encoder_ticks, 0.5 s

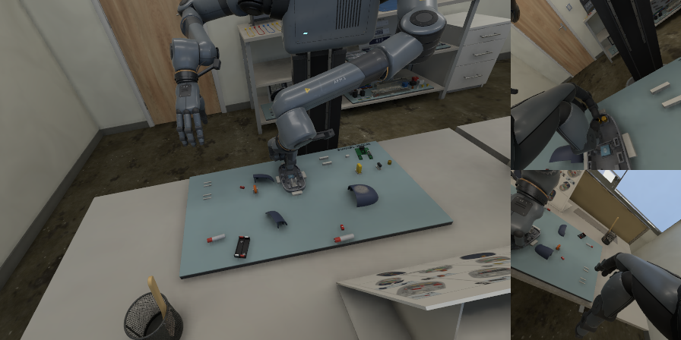R joints -62 65 32 144 49 -45 29, 350 -414 904, 0 0 -100, 100 0 0, 96, tips 17 -13 122, 29 106 123, 6 107 125, -18 107 121. L joints 70 3 -78 63 111 -77 -94, 396 -172 778, -4 -4 -100, 93 35 -5, 0, tips 17 -34 107, 25 -54 109, 6 -45 65, -13 -42 58. Torso joints 640. Base. Camera 992 -180 1259, -77 -11 -63, -3 99 -14
1340,2783,2416,3683,2606,1534,2372,96,17,-13,122,29,106,123,6,107,125,-18,107,121,2845,2080,1155,2768,3308,1170,976,0,17,-34,107,25,-54,109,6,-45,65,-13,-42,58,640,0,0,2048

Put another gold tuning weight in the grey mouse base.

1340,2783,2416,3683,2606,1534,2372,96,17,-13,122,29,106,124,6,107,125,-18,107,121,2843,2082,1151,2776,3300,1178,979,0,18,-38,105,25,-51,107,6,-44,66,-13,-42,58,640,0,0,2048
